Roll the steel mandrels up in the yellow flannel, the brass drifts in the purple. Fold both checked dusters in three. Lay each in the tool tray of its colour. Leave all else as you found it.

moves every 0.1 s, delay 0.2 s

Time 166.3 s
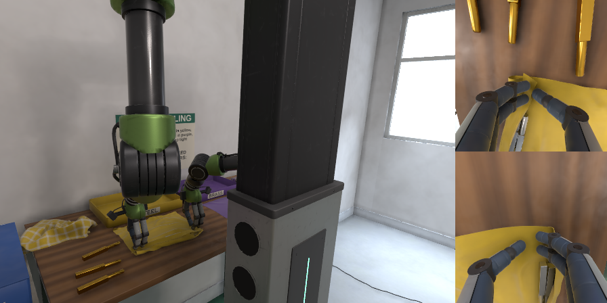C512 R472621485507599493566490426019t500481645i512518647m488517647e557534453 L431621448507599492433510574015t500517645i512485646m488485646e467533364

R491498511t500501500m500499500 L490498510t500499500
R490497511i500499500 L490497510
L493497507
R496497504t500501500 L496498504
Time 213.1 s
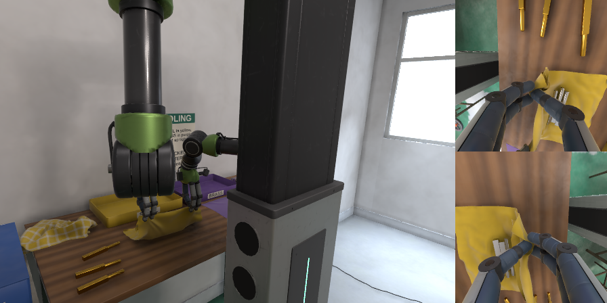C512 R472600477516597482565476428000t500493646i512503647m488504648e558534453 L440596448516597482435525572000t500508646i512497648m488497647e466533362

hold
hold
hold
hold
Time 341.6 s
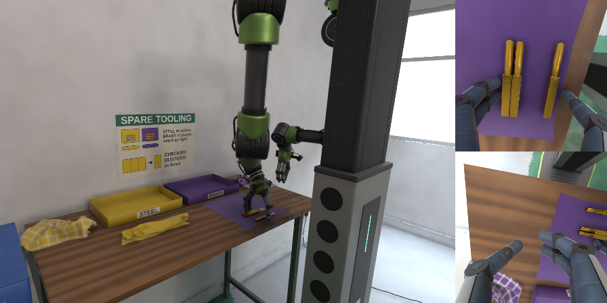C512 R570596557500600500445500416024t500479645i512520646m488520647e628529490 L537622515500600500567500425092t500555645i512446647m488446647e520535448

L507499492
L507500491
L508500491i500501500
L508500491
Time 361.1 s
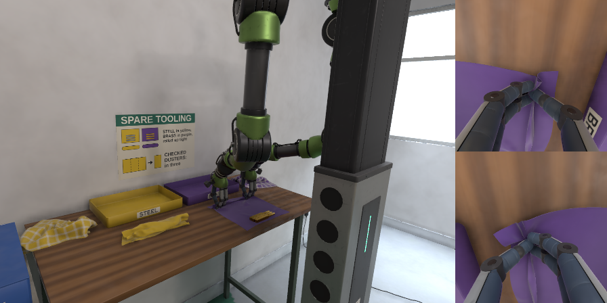C512 R529622565500600500567500426000t500495646i512503647m488505648e607535507 L494622534500600500433500574000t500506646i512496647m488496647e519535441

R512469486 L512469486
R515464483499500500500t500521486i500483490 L515464484500500499500
R516462481498500499500m500482489 L516462482499500498500
R516462481497500498500 L516463482498500497500
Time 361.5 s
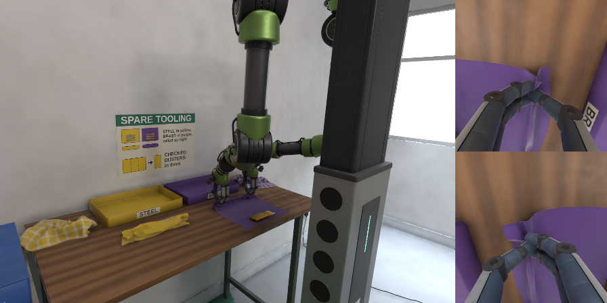C512 R532614562500600500567500426000t500500644i512500645m488500646e613534503 L497614530500600500433500574000t500506646i512496647m488496647e520535434

R516463481497500497500t500521487 L517464481497500497500
R518466480497500497500 L518466480497500497500
R519468478497500497500m500482490 L519468478497500498500
R521469476 L521469477497500498500
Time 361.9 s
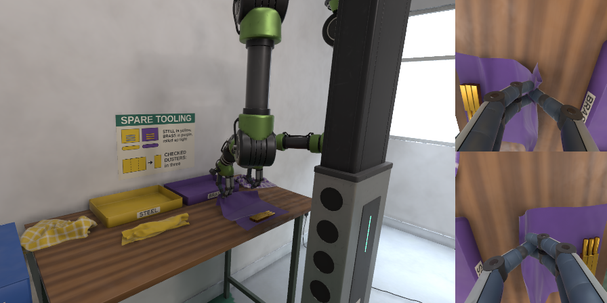C512 R537602556502600497567496426000t500500644i512500645m488500646e620533499 L502602524503600498433504574000t500506646i512496647m488496647e520535427

R523470474498500498500t500495502i500504501m500504501 L523470475497501498500
R525471472498500498500 L525471473498500498500
R526474472497500498500 L526474471498500498500
R526479471497500498500m500500499 L527479470498500497500
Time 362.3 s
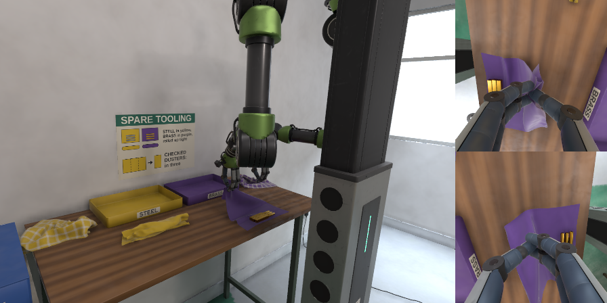C512 R543594549504600495567494426000t500498645i512502646m488503647e629530496 L508594517504600495433506574000t500506646i512496647m488496647e519534420

R527485470497500498500t500500499i500499500m500499499 L527485470497500497500
R527493469498500497500t500499500i500501500 L527492470497500497500
R528499469498500497500t500498500m500500499 L528499469497500498500
R529505468497500497500t500499500i500501500 L529505468497500498500
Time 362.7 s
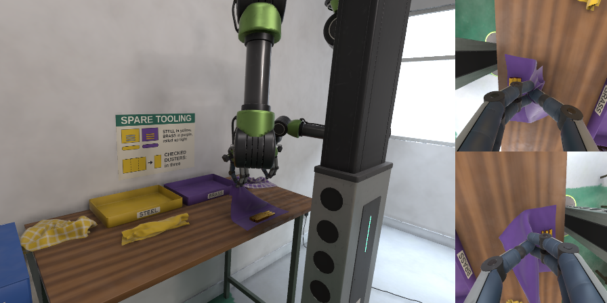C512 R551587539506600493566490426000t500497644i512503646m488503646e639526494 L516587508507600493433510574000t500506646i512496647m488496647e517532412

R529508468497500497500 L529509468497500497500
R529512468497500497500t500500499i500500499m500499500 L529512467497500497500
R528514469497500497500t500499500i500501500 L528513469497500496500
R527517470496500497500 L526516470497500497500
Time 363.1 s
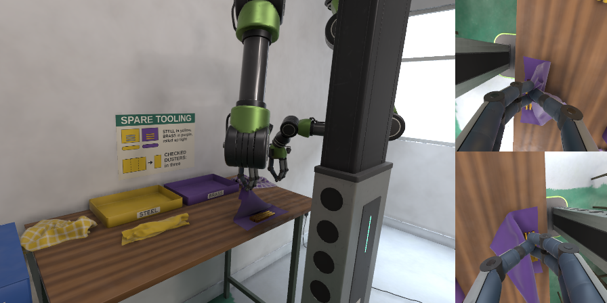C512 R560588529509599490566486426000t500497644i512503646m488504646e650521497 L525588498509599490434513574000t500506646i512496647m488496647e511530406

R525519472496500497500 L525519473496500496500
R524524474496500497500 L523524475496500496500
R522528476496500497500 L522529476496500496500
R521533478496500497500m500501500 L520533478496500496500
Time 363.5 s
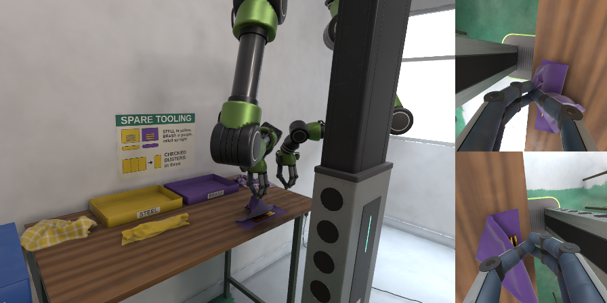C512 R569595518513598486565481427000t500497644i512503645m488503646e657517505 L535595487512598486434519573000t500506646i512496647m488496647e504528404

R519535480497500497500t500499500 L518535479
R517537482497500497500 L516537482497500497500
R514537484497500497500 L514537484497500497500
R512535487i500502501 L512535487
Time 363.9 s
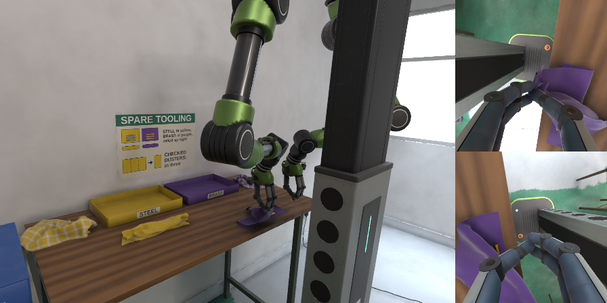C512 R576606511516597483565476428000t500497643i512503645m488503646e658516516 L541605480516597483435523572000t500506646i512496647m488496647e500528405

R509532490498500498500t500498500 L509531490498500498500
R507525493 L507525492
R504519495 L504519495499500498500
R503511497 L503511497
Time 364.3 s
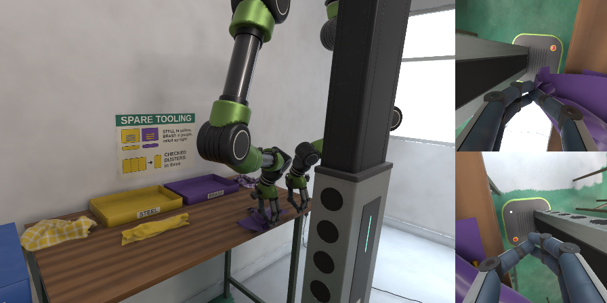C512 R579615508518596480564473428000t500496643i512503645m488503646e655518522 L544615477517596480436526572000t500506646i512496647m488496647e499529408

hold
R500501499499500500500 L500502499
R500500499
hold
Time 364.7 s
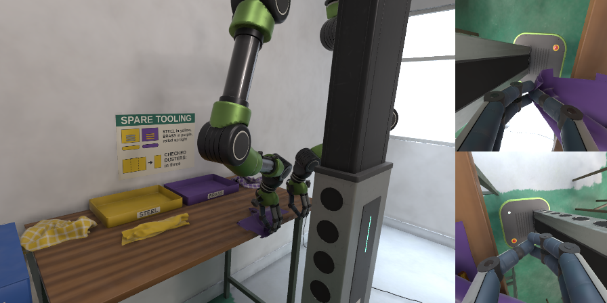C512 R580619507518596480564473428000t500496643i512503646m488503646e654519523 L545619476519596480436528572000t500506646i512496647m488496647e499529409

hold
hold
hold
hold
hold
hold
hold
hold
Ri500500499
Ri500499500
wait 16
Ri500499500
hold
hold
hold
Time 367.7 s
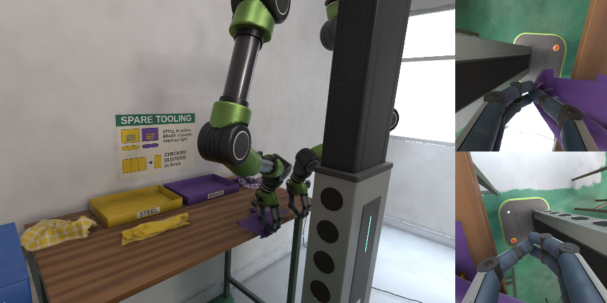C512 R580619507518596479564472428000t500495644i512503646m488503646e654518522 L545619476519596479436528572000t500506646i512496647m488496647e499529409

hold
hold
Rt500500501
hold
hold
Ri500499499m500499500
hold
hold
hold
hold
hold
hold
hold
hold
Rt500501500
hold
hold
hold
hold
hold
hold
hold
hold
hold
Rm500500499
hold
hold
hold
hold
Rm500499500
Rt500499500
hold
hold
hold
hold
hold
Ri500498500
hold
hold
Rt500501500
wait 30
Rm500499500
hold
hold
hold
hold
hold
hold
hold
hold
hold
hold
hold
hold
hold
hold
hold
hold
hold
hold
hold
hold
hold
hold
hold
hold
R501495502501501500500 L499493502500500501500
R502489505 L498484504501500501500
R503481509501503501500 L495473508
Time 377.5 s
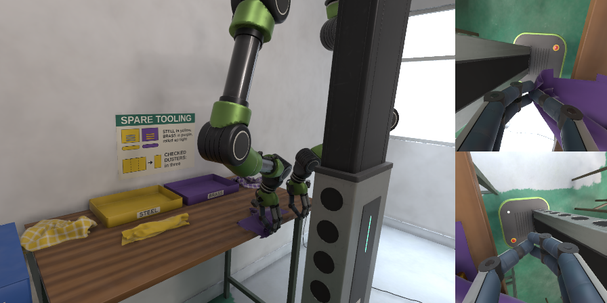C512 R580618507518596479564472428000t500495644i512503647m488503646e654518522 L545618476518596480436528572000t500506646i512496647m488496647e499529409

R503475512501504501500 L493465511502500502500
R503473515501505501500 L490461515502500502500
R502473517501505501500 L489460518503500503500
R502475519502505501500 L486461521503500503500
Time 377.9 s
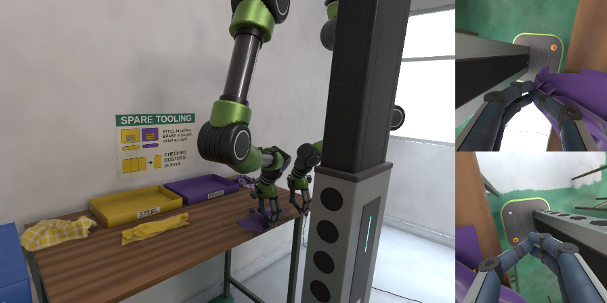C512 R581612511517596480562474426000t500495644i512503647m488503646e659516516 L543609479517597481436525572000t500506646i512496647m488496647e500528407

R500478520502505502500 L484462524504500504500
R499480522503505502500 L482466527504500504500
R498482524503506502500 L481470529504500504500
R496483526503506502500m500498499 L480476531503500503500
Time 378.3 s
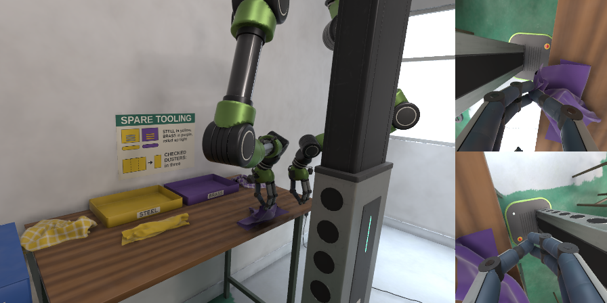C512 R581605517514597480558476422000t500495644i512503647m488503646e661513500 L538597487514598485435520573000t500506646i512496647m488496647e503529406

R495484528504507502500 L478481533503500503500
R493486530504507502500 L476485536503500503500
R492486531505507502500 L475487538503500504500
R490488532505507502500 L474490538503500504500
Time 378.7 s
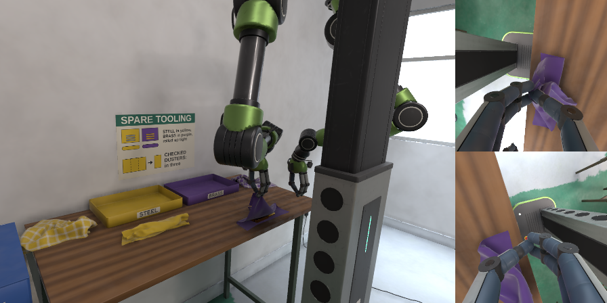C512 R580599525511598483552480417000t500495644i512503647m488503646e656513483 L532590497511599488434516574000t500506646i512496647m488496647e510531409

R490489532505506502500 L472493538503500503500
R488491531504505503500 L471498536503500503500
R486493530504504503500 L470503534503500503500
R485495527504503502500 L470510532503500503500
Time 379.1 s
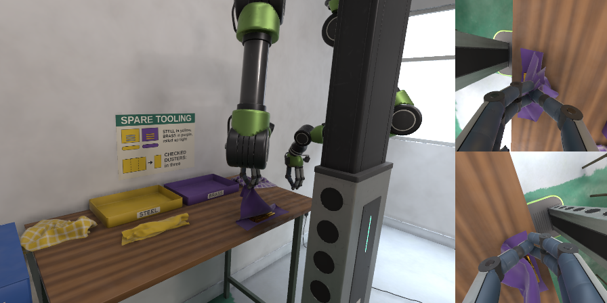C512 R577596535507599487547485413000t500495644i512503647m488503646e646516475 L523588509508599491434512574000t500506646i512496647m488496647e515533417

R483497525504502502500 L470517530
R482500523504501502500 L470523529503500502500
R482502523504500502500 L471526528503500502500
R481503523503500502500 L473529524503500503500
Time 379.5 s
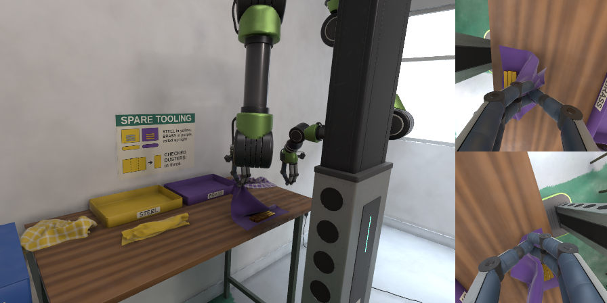C512 R572595544504600491545490411000t500495644i512503647m488503646e639520476 L514592520506600494434508574000t500506646i512496647m488496647e519535424

R481504522503500502500 L475530521503500503500
R480506522503500502500 L476533518503500503500
R479507522503500502500 L477536515504500503500
R478509522503500502500m500499500 L478538513504500503500
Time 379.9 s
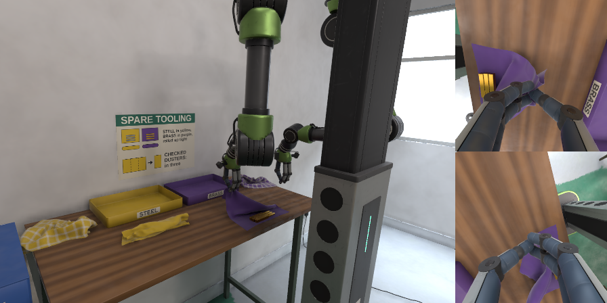C512 R566596552502600495545494411000t500495644i512503647m488503646e633524480 L506602528503600496433505574000t500506646i512496647m488496647e519535431

R478510522503500502500 L479539510
R479511520503500501500 L481536508502500502500
R482511517503500501500m500499499 L483532506
R486509513t500500499 L487525504
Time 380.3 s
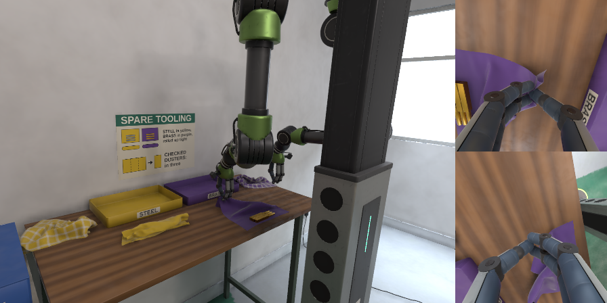C512 R559599559501600497545497411000t500495644i512503647m488503647e627528486 L499614532501600499433501575000t500506646i512496647m488496647e519535436

R490506509502500501500 L491518502
R494503504 L495510500
R497501501
Rt500501500
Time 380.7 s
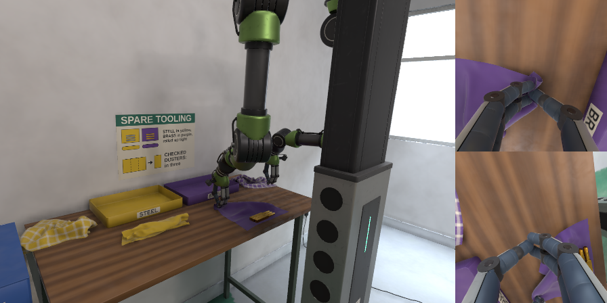C512 R555602563500600500545500411000t500495643i512503646m488503646e624530489 L495621533500600500433500575000t500506646i512496647m488496647e519535440

hold
hold
R496502496500502500500t500498500i500501499m500502500
R490504492500504500500t500487502i500512501m500512502
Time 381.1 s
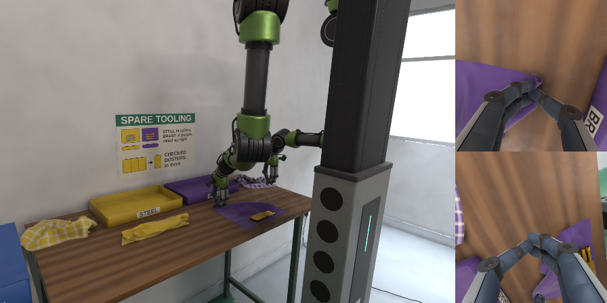C512 R554602563500600500545500411000t500495644i512503646m488503646e624530489 L495621533500600500433500575000t500506646i512496647m488496647e519535440

R482508487500506500500t500478502i500521501m500521501
R476510483500508500500t500475501i500524500m500524500
R472512480500509500500i500518500m500518500
R470513478500510500500t500492500
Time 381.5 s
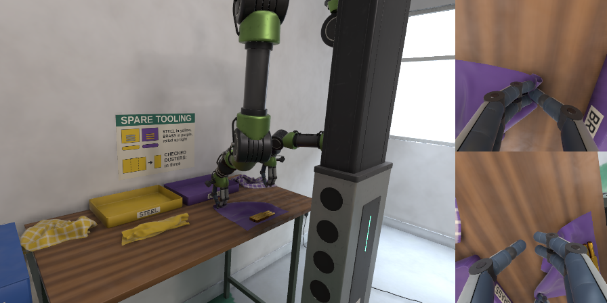C512 R549605559500600500539500408034t500472646i512523647m488524647e625531493 L495621533500600500433500575000t500506646i512496647m488496647e519535440

R470514478500511500500
R470513478500511500500m500502500
R473512480500510500500
R476510482500508500500
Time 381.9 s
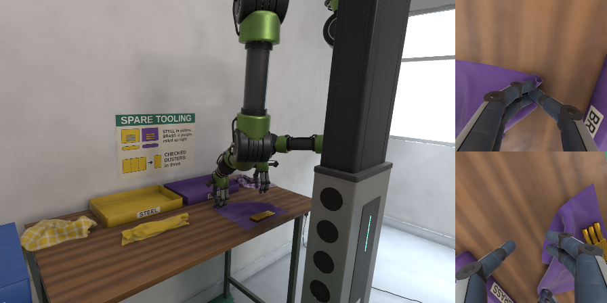C512 R540609554500600500529500404045t500467646i512530647m488530647e621533501 L495621533500600500433500575000t500506646i512496647m488496647e519535440

R482508486500506500500t500501500
R486505490500505501500 L501500499
R493503493
hold
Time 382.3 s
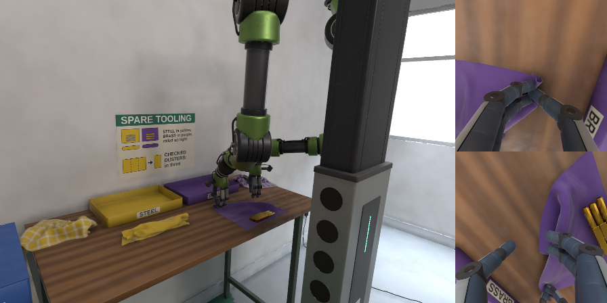C512 R533612549500600500522500402045t500468646i512530647m488531647e616534506 L495621533500600500433500575000t500506646i512496647m488496647e519535440

hold
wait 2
R498502500500501500500
R496505501500503500500
R494509501500505500500
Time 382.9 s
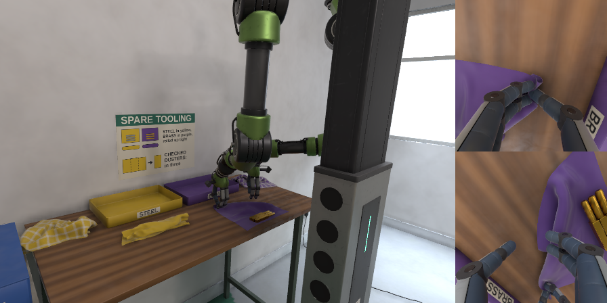C512 R532612548500600500520500402045t500468646i512530647m488531647e616534506 L495622533500600500433500575000t500506646i512496647m488496647e519535440

R493512502500507500500
R494515501500506500500
R495516501
R497516500500502500500
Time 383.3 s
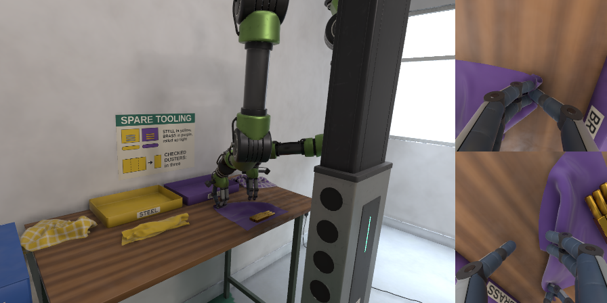C512 R530615549500600500515500401045t500468646i512530647m488531647e611535508 L495622533500600500433500575000t500506646i512496647m488496647e519535440

R498514500
R499511499
R500508499
hold
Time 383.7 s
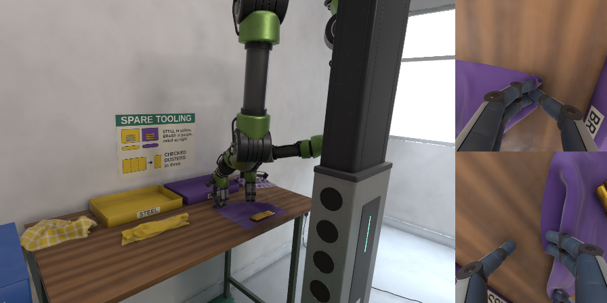C512 R529620549500600500512500401045t500468646i512530647m488531647e609535508 L495621533500600500433500575000t500506646i512496647m488496647e519535440

R500502499
hold
hold
hold
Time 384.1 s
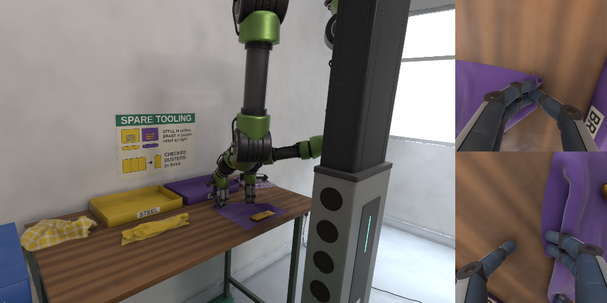C512 R529622549500600500512500401045t500468646i512530647m488531647e608535509 L495622533500600500433500575000t500506646i512496647m488496647e519535440

R501500503500501500500
R502500506500502500500
R503500511500503500500m500500499
R505500514500504500500
R506499517500505500500
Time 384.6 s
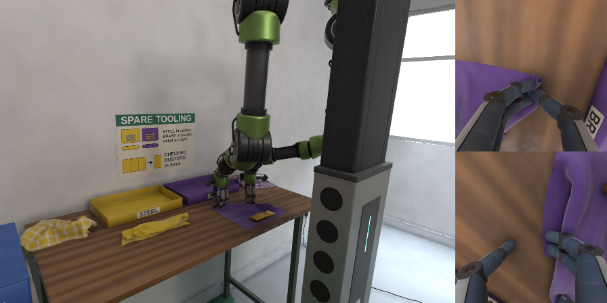C512 R529622551500600500511500401045t500468646i512530647m488531647e608535509 L495621533500600500433500575000t500506646i512496647m488496647e519535440

R506499518500505500500
R507499518501506500500
R508500517501506500500
R509500516501506500500
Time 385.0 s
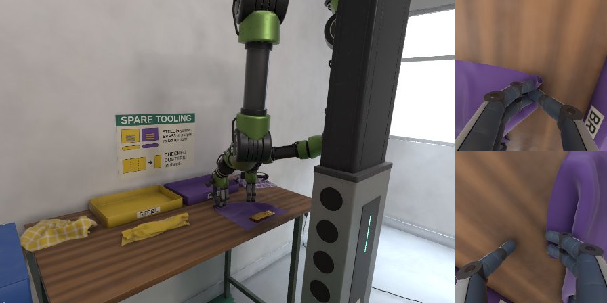C512 R531622557500600499505499400045t500468646i512530647m488531646e607535508 L495621533500600500433500575000t500506646i512496647m488496647e519535440

R509500516500506500500
R510499516500506500500
R510499516500507500500
R511499515501507500500
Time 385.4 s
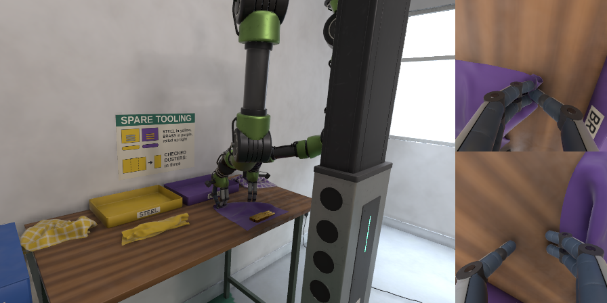C512 R534622562500600500498500400045t500468646i512530647m488531646e606535508 L495621533500600500433500575000t500506646i512496647m488496647e519535440

R511499515501507500500
R510500514500507499500
R509500512500506499500
R507500509500505500500
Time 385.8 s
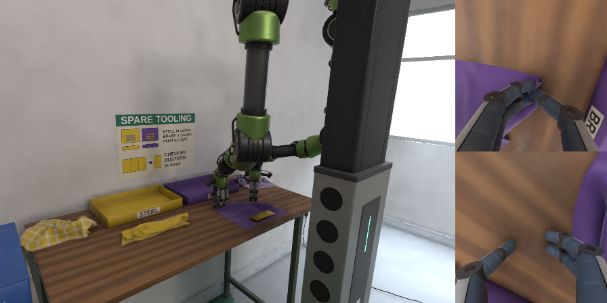C512 R537622567500600500491500400045t500468646i512530647m488531646e605535508 L495621533500600500433500575000t500506646i512496647m488496647e519535440

R505499506
R503499504501502500500
hold
R501499500
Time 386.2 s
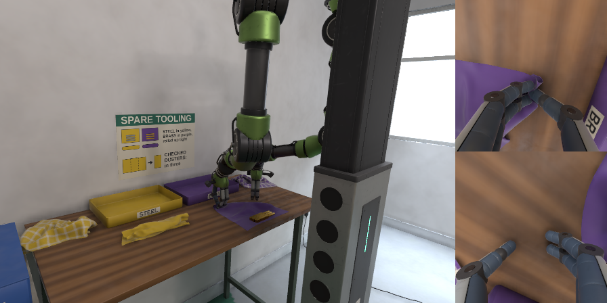C512 R539622570500600500486500401045t500468646i512530647m488531646e605535509 L495622533500600500433500575000t500506646i512496647m488496647e519535440

hold
hold
R498495496501498500500
R496490492503496500500
R492487485504493500500
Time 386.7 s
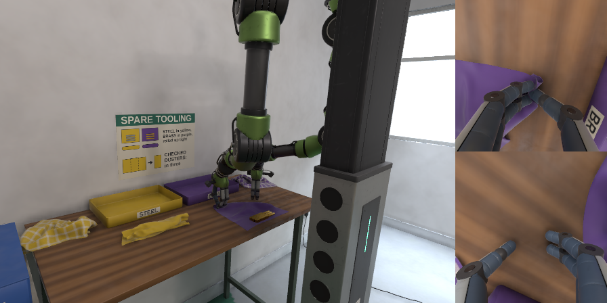C512 R539622570500600500486500401045t500468646i512530647m488531646e605535509 L495622533500600500433500575000t500506646i512496647m488496647e519535440

R489487478504491500500
R487490472503490500500
R486494467502489500500
R486497465501490500500
